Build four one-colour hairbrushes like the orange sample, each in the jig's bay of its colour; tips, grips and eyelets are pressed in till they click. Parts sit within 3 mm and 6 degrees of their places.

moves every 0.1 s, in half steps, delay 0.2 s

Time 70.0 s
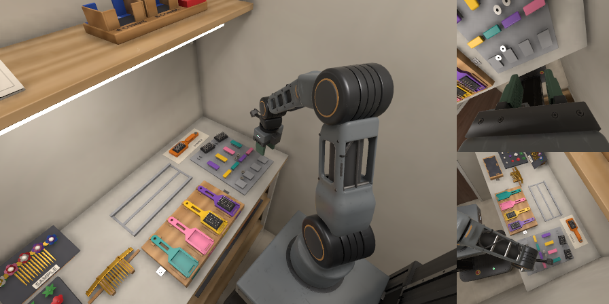C547 R537659398500600500579500561042e554556334

R477506523500522500500
R469508532500528500500
R466508536500532500500
R465510538500536500500
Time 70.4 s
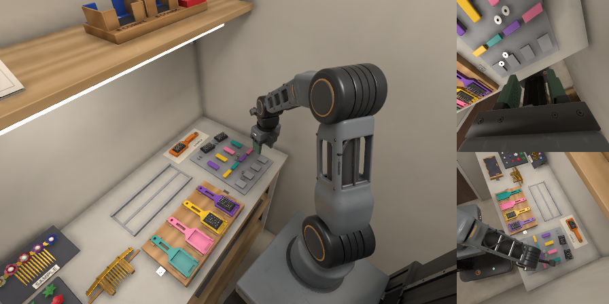C547 R535660401500600500585500553048e553558336

R463510539501536502500
R463510539501536502500
R463508539500536500500
R463508539500536500500
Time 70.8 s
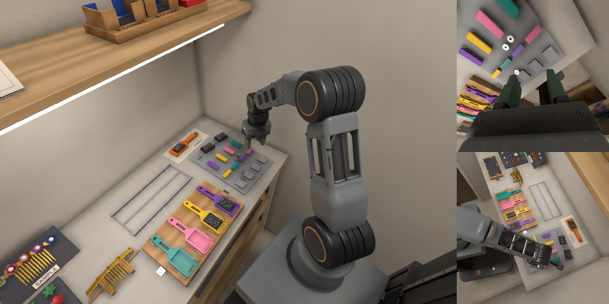C547 R527662409500600500595500530048e549563343

R463510539501536502500
R464510536501536502500
R464510536500536500500
R465510538500534500500
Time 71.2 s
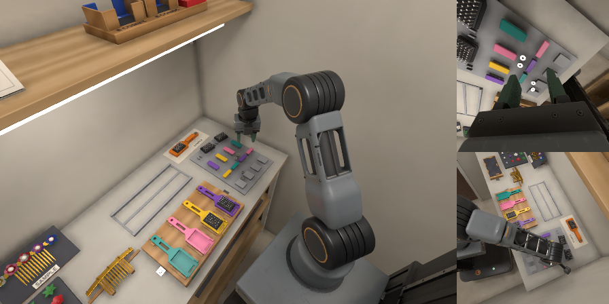C547 R519664417500600500600500503048e544569350

R463510539500536500500
R463508539500536500500
R463508539501536502500
R463510539501536502500
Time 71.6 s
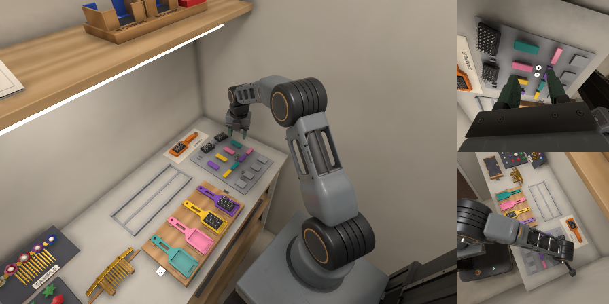C547 R511666425500600499597500476048e540577356

R465510538500536500500
R463510539502534499500
R463510539502534499500
R464516536501534502500
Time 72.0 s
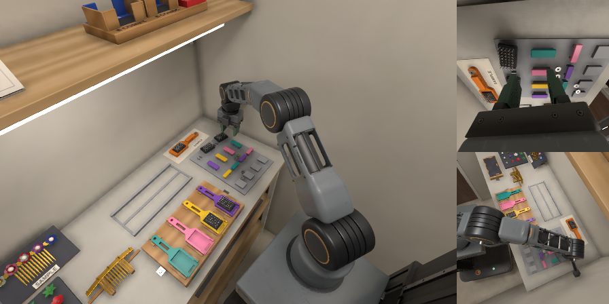C547 R503668434500600499587500451048e535587362

R468522535501532502500
R477530525500524500500
R486536516500514500500
R492534507501506502500
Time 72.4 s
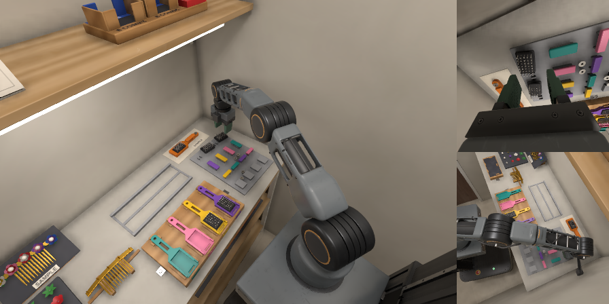C547 R495672442500600500572500430048e531601368

R497528503
R498518501
R500510500
hold
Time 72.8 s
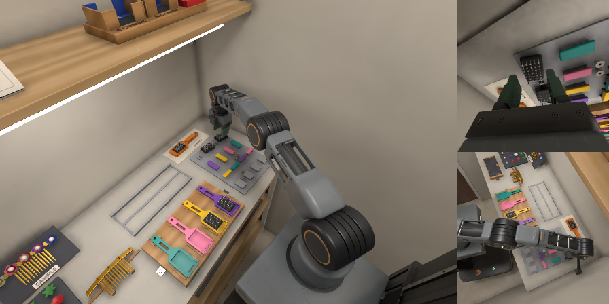C547 R493679444500600500567500426048e530610370

hold
hold
R500502500
R500504500
R501512502
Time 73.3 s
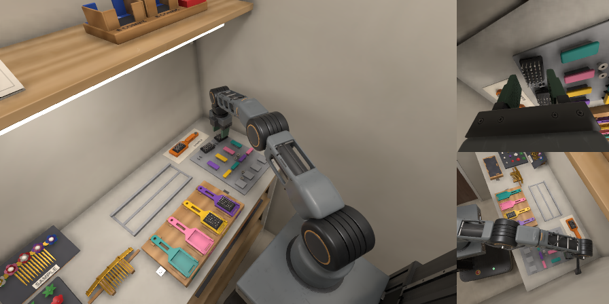C547 R493680444500600500567500426048e529610370

R501518502
R503522501499502498500
R503518501
R500514500
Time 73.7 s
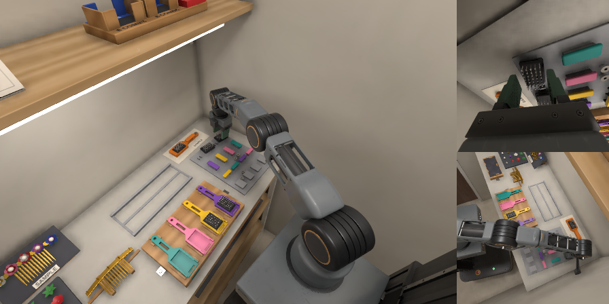C547 R494682444500600500567500426048e529612370

R500508500
hold
hold
R500500500503500501460
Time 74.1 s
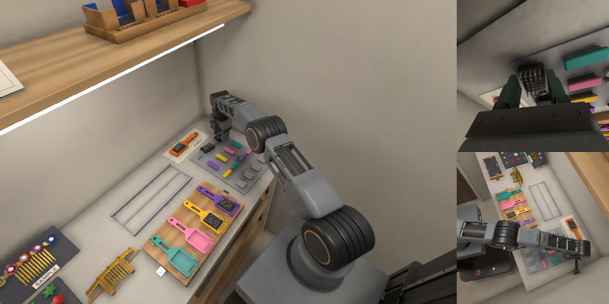C547 R494686444500600500566499425048e529614370

R500500500503500501460
R500498500500500500460
hold
R500500500500500500460
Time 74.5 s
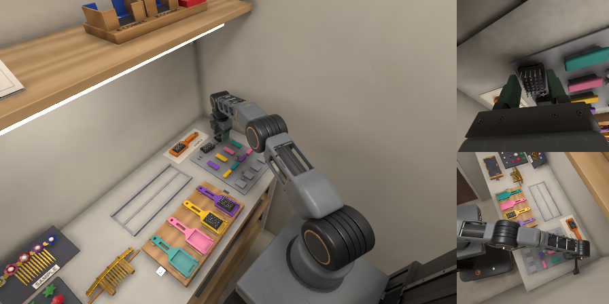C547 R494686444500600501566501425048e529612370

hold
hold
hold
hold
